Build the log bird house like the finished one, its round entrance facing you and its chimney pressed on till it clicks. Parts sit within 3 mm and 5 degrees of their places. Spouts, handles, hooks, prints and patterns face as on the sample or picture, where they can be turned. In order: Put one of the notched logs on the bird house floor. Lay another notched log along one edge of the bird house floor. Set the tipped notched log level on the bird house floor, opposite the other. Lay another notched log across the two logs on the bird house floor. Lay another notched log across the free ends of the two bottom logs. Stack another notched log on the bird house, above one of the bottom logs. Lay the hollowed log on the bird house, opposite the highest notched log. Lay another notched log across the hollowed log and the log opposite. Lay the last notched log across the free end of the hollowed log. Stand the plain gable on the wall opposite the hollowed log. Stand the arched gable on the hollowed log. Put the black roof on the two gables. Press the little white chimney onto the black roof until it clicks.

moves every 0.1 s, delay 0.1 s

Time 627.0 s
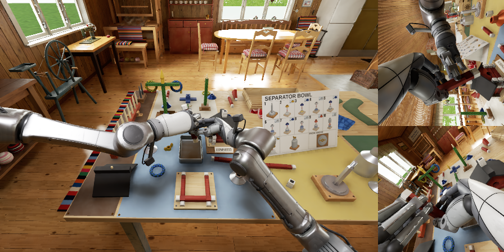C538 R505599370405527516521517596021t515530634i526568635m507567636r489546560e590633279 L500589371523539589406532510013t516466634i526437636m506437636r489455562e384548313 E500538

Rt500499500i500501500m500501500 Lt502478492r500499499
Rt499496500i500505500m500505500r500500501 Lt501479493
Rt499494500i500506500m500508500r500498505 Lt501479493
Rt499497500m500506500r500499506 Lt501479493
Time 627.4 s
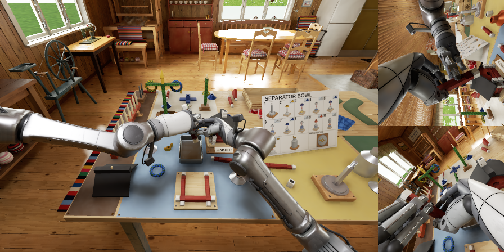C538 R505599370405527516521517596025t515529634i526570635m507570636r489546560e590633279 L500589371523539589406532510013t516466634i526437636m507437636r489454560e384548313 E500538

Rr500499506 Lt501478493
Ri500501500r500499506 Lt501478492
Lt501478492
R505498498r500499503 Lt501478492
